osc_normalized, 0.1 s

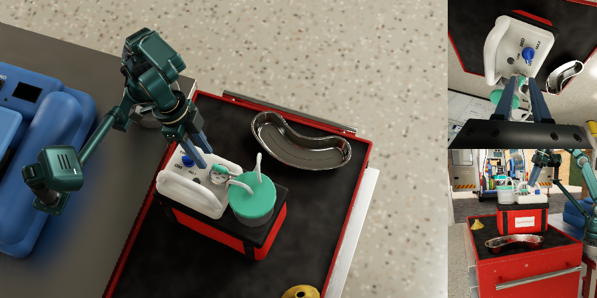R 258 -212 255, 36 -13 -92, -7 98 -16, 26. Camera 595 -683 1589, -21 34 -92, 93 35 -8

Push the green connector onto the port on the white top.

[0.011, 0.003, 0.000, 0.019, 0.000, -0.021, 0.36]
